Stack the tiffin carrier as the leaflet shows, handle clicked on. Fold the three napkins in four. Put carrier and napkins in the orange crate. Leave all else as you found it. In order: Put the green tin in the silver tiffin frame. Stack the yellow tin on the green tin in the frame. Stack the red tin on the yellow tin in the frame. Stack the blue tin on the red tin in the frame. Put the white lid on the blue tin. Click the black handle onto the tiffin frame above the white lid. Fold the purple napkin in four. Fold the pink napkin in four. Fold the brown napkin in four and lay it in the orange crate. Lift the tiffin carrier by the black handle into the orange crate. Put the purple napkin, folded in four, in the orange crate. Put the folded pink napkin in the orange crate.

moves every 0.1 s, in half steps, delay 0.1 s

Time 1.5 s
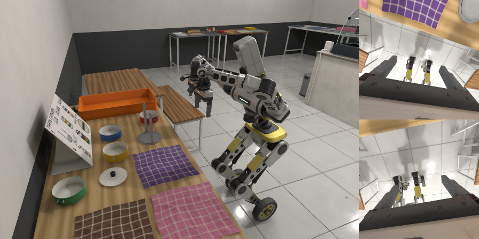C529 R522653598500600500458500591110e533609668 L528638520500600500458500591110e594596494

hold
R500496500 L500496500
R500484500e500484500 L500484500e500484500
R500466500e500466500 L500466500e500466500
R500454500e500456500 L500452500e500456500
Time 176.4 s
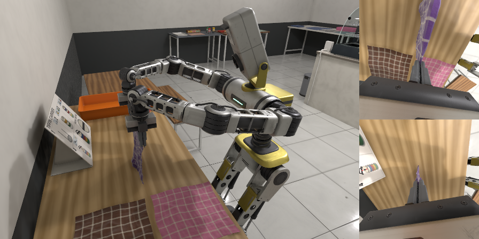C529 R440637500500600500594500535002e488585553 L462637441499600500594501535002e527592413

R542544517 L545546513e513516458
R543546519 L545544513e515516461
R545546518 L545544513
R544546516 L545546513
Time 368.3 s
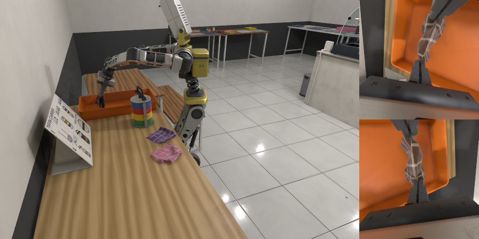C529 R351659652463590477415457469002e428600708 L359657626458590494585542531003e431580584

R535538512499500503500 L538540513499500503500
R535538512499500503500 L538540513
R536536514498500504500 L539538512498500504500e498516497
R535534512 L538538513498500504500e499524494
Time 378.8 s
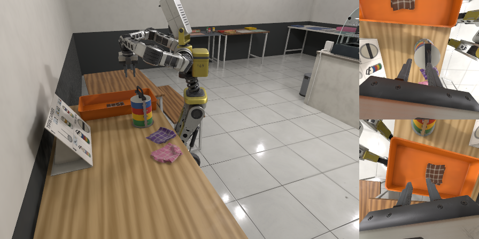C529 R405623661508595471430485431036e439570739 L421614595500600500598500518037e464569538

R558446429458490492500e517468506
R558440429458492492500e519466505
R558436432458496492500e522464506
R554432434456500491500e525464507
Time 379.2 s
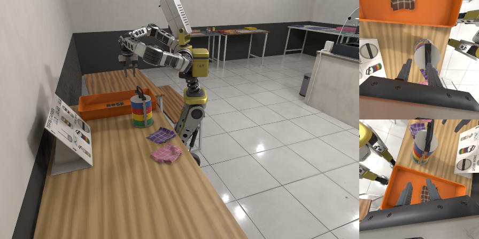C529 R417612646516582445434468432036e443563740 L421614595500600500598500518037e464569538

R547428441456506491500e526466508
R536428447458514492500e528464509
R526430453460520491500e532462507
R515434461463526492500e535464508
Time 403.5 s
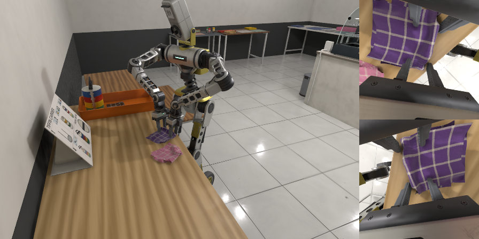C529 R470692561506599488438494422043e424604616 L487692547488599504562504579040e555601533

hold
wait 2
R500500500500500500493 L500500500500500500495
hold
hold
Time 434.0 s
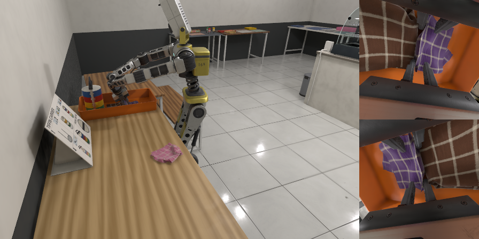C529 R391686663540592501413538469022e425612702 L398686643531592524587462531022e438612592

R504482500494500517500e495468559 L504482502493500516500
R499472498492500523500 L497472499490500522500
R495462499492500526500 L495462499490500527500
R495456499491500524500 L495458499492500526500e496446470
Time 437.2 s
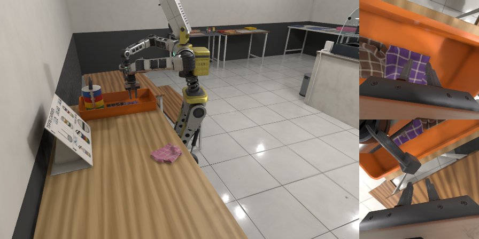C529 R391656702500600499401500488032e440586753 L405684671500600500592500539033e438602612

R504498514 L501510506
hold
R500500500
L500500500
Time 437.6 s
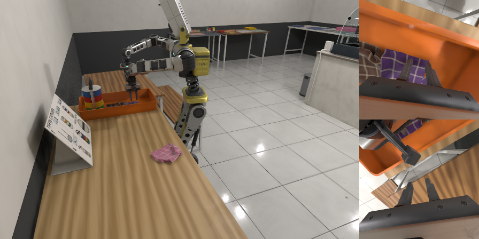C529 R392656706500600499400500492032e442586756 L405687673500600500592500539033e439605615

L500502500
L503510501
L504518500
L504520500
L502516499
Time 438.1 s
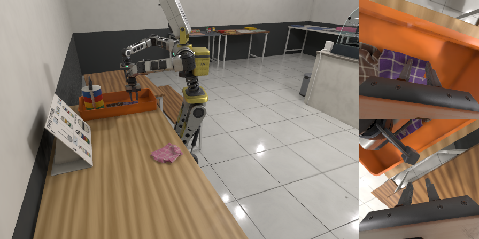C529 R392656706500600499400500492032e442586756 L406688673500600500592499539033e439606615

L500510500
L500506500
hold
hold
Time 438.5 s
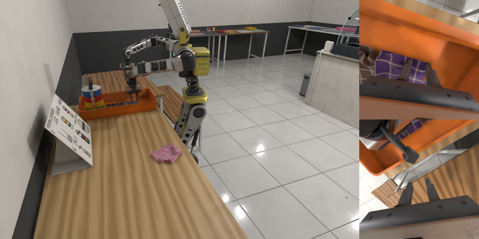C529 R392656706500600499400500492032e442586756 L406691673500600500592500539033e439608615

hold
L500502500500500500493
hold
hold
hold
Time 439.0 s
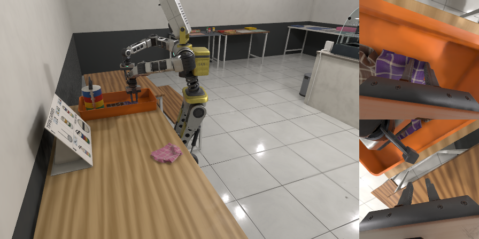C529 R392656706500600499400500492032e442586756 L406691673500600500592500539026e439608615

L500502500500500500493
hold
hold
hold
L500500500499500498494
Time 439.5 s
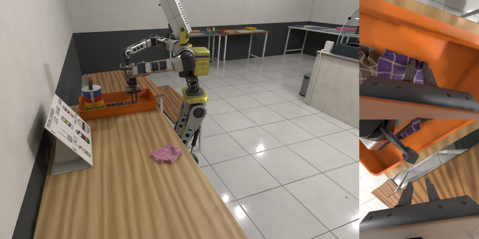C529 R392656706500600499400500492032e442586756 L406691673500600500592500539020e439608615

hold
hold
hold
L500502500500500500495
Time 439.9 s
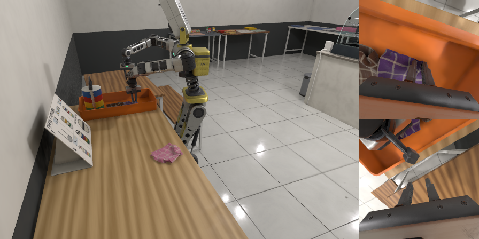C529 R392656706500600499400500492032e442586756 L406691673500600500592500539014e439608616

hold
L500500500500500500497
hold
hold
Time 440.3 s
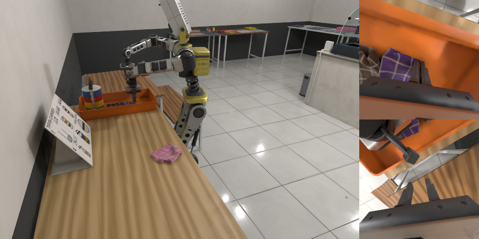C529 R392656706500600499400500492032e442586756 L406691673500600500592500538002e440608616

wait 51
L499492498
L501480497500498500500
L499466494500494500500
L501460490500490500500
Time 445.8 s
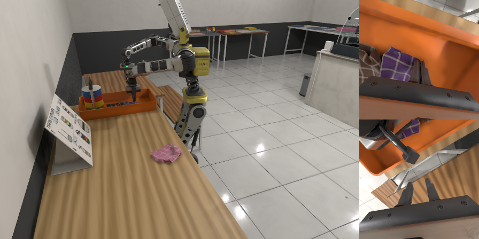C529 R392656706500600499400500492032e442586756 L406690672500600500592500539002e439607615

L501458481500484500500e487462470
L503462473500478500500e488460463
L503464466500474500500e489462458
L505466465502474499500
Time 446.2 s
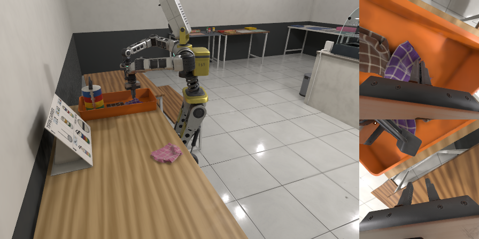C529 R392656706500600499400500492032e442586756 L406681668500600500587500549002e436599609

R507502496500502500500 L502468464502474499500
R513506490500504500500 L502470464499476498500
R519508482500506500500 L504474463499476498500
R523508473500506500500 L506480462500474500500
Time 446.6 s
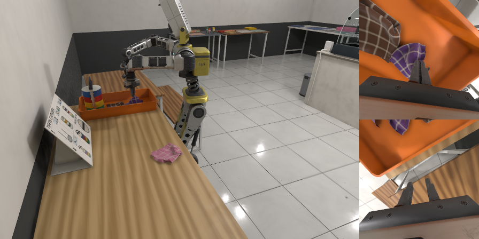C529 R393656705500600499400500493032e442586756 L407674661500600501576500565002e435593599

R529512462500506500500 L505484460500474500500
R535514457500508500500 L505486458499474498500
R536518454502508499500 L505488458499474498500e504476463
R536520454500508500500 L504488459500476500500
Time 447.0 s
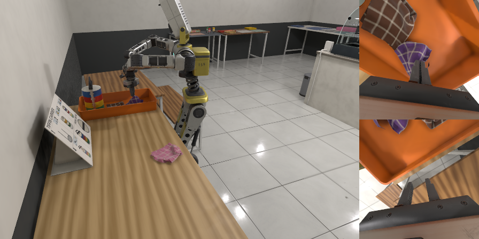C529 R399659698500600499400500498032e441587755 L408670652500600501562499578002e435589591

R533524453500506500500 L504488459500476500500
R531524454500506500500e480500474 L504488459500474500500
R528526453e478504474 L505490460499474498500
R528526453500504500500e479510473 L506494462499474498500
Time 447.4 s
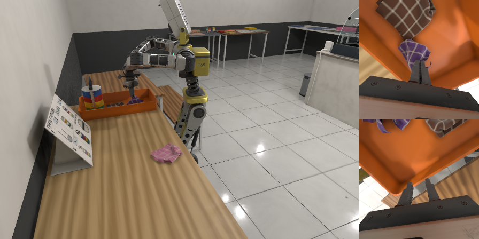C529 R406663688500600500400500503032e437588750 L409668644500600501547499588002e436585582

R530528455499506498500e478514471 L506496466498474501500
R528530456499506498500e478518471 L508500470498476501500
R524528454498506501500e480516465 L505496472500476500500
R525534455e480516465 L507502473499474498500
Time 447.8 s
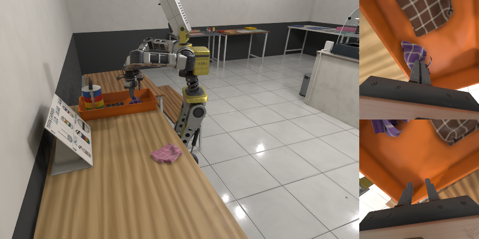C529 R412669678500600500400500507032e433591744 L410666636500600500529500596002e438581577

R522532455500504500500 L507498475500478500500
R522532457500504500500 L505498481500482500500
R520530463500504500500 L504500486500486500500
R514526469 L503502489499490498500
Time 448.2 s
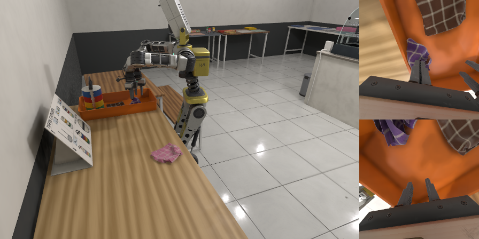C529 R417676669500600500401500510032e428595735 L412666631500600500513500599002e440581572

R511520475500502500500
R509514483 L501500497500498500500
R505506493
R501502497
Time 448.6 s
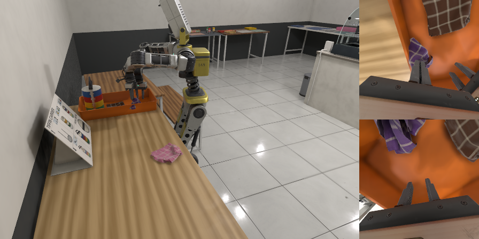C529 R420681663500600500401500512032e426598730 L412667630501600500509500600002e440581571

hold
hold
R501494502500500500503 L499488503500496500500
R499488503500500500505 L496472505500492500500
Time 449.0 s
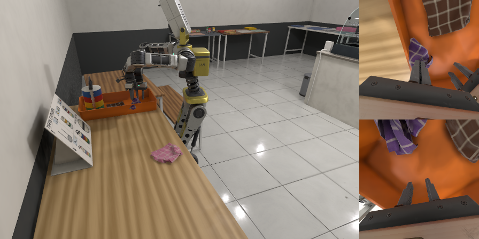C529 R420681663500600500401500512032e426599730 L412666629500600500508500600002e440581571

R499482505 L494454506500486500500
R499476505500498500504 L491442505500482500500
R499470505500496500500 L488426507500476500500e508458502
R498464508500496500503 L486414508500472500500e510450506
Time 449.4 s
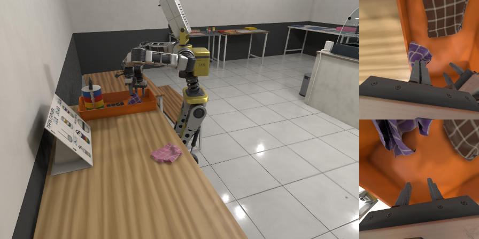C529 R420677664500600500401500511041e427597731 L411656631500600500497500600002e441577570

R498462508500496500500 L489412504500470500500e513454502
R498462508500496500504 L490416499500468500500e515460498
R496464509500496500500 L491420492500466500500e517460497
R494464510500496500500 L491424489500466500500
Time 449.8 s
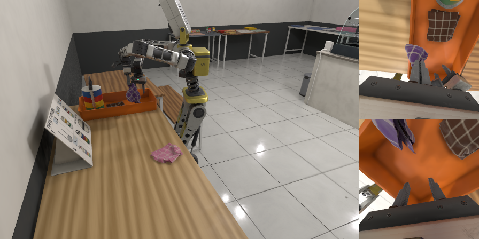C529 R420669666500600500400500508048e428592734 L408638631500600500474500597002e444567571

R494464513500496500500 L490426487500466500500
R490464515500496500500 L490428487499466498500
R488468516500496500500 L492428486499466498500
R487470517500496500500 L492430486500466500500e519466501
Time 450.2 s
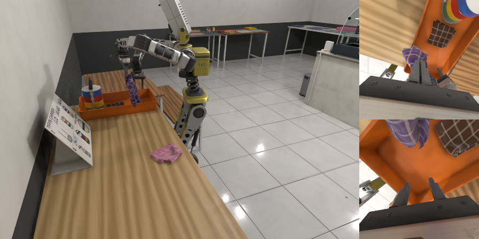C529 R418661668500600500400500505048e429588737 L406622628501600500451500587002e447560570

R486470520500496500500 L493436481500466500500e521468497
R484470521500496500500 L494444473500466500500e519474493
R484470521 L494452466500466500500
R483472519500498500500 L494458462500468500500
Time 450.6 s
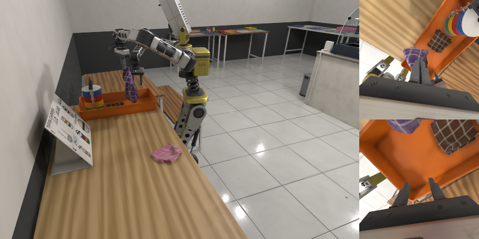C529 R415655673500600499400500502048e432585741 L405609624500600501431500572002e451554569

R483472519500496500500 L494462457500468500500
R484472521 L495464459500468500500
R486476520500498500500 L497470463499470498500
R487480514500498500500 L496474470497476499500
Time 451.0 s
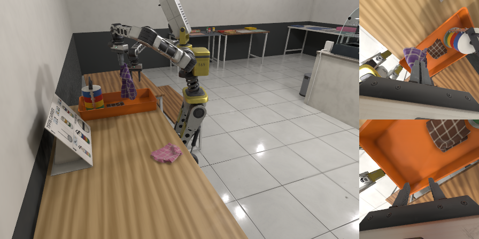C529 R411649677500600499400500500048e434583745 L404600615500600501416500554002e455551565

R492484509 L496480477498482501500
R495490507502498499500 L497486483500488500500
R498496504 L499494491500492500500
R498498501 L499498498
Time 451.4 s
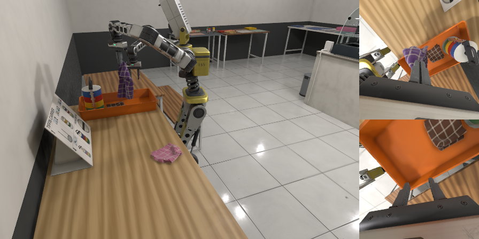C529 R410646679500600500400500499048e435582746 L403597610501600500410500543002e457549564

hold
hold
hold
hold
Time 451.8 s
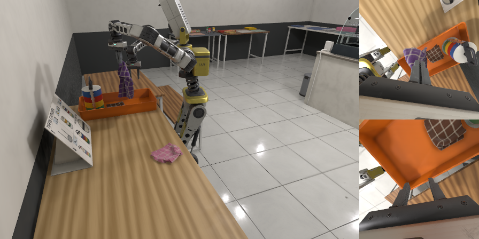C529 R410645679500600500400500499048e435582746 L403597610500600500409500542002e457549564

hold
hold
hold
hold
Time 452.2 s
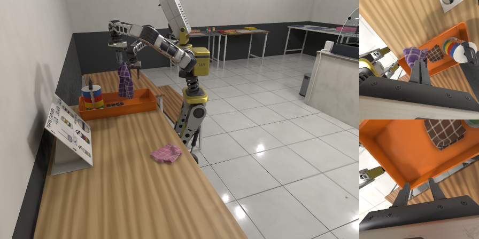C529 R410645679500600500400500499048e435582746 L403597610500600500409500542002e457549564

hold
hold
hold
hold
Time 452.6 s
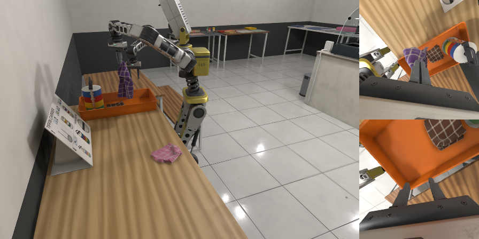C529 R410645679500600500400500499048e435582746 L403597610500600500409500542002e457549564

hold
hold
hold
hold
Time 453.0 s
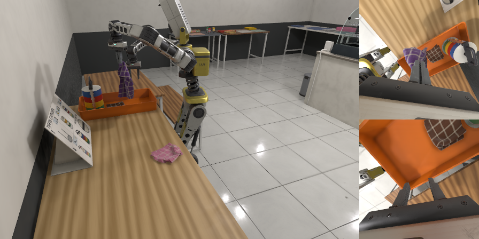C529 R410645679500600500400500499048e435582746 L403597610500600500409500542002e457549564

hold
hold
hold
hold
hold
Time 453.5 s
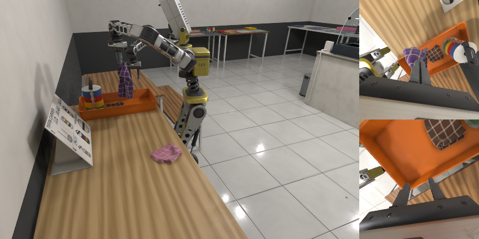C529 R410645679500600500400500499048e435582746 L403597610500600500409500542002e457549564

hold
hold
B500500501
B500500507
B500500518
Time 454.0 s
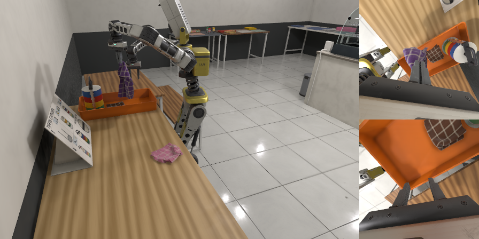C529 R410645679500600500400500498048e435582746 L403597610500600500409500542002e457549564

B500500531
L501500497 B500500544
R499500498 L502500496 B500500554
B500500563
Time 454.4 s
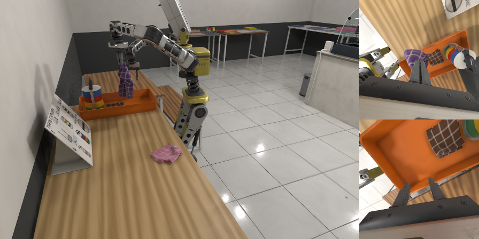C529 R408645670500600500400500490048e427582739 L407597601500600500406500534002e465549559

R501500497 L501500497 B500500570
B500500575
B500500578
B500500578
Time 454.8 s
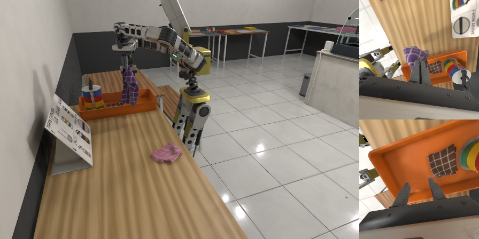C529 R406646647501600500405501470048e411582719 L420597580500600500401500515002e485549550

R500500500 B500500575
B500500570
B500500563
B500500555
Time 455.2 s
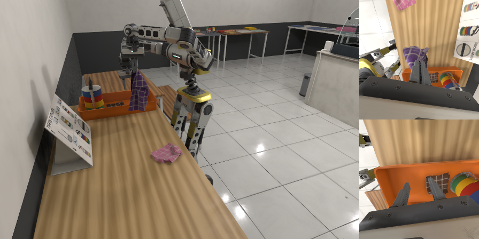C529 R409646626500600500412501452048e399582694 L436597562500600500400500495002e508549546

B500500544
R499500503 L498500501 B500500532
B500500519
hold
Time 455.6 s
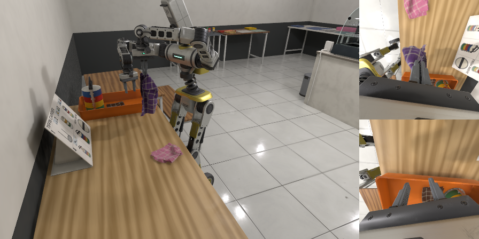C529 R415646609500600500421501438048e395582678 L452597551500600500402500479002e523549546

R498500501 L498500504
hold
hold
hold
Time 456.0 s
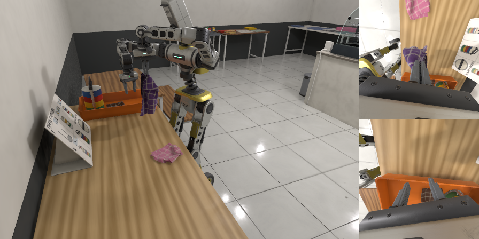C529 R415646608500600500422500438048e394582677 L452597550500600500403500478002e524549546

hold
hold
R502502496496502498500
R507504492493504495503
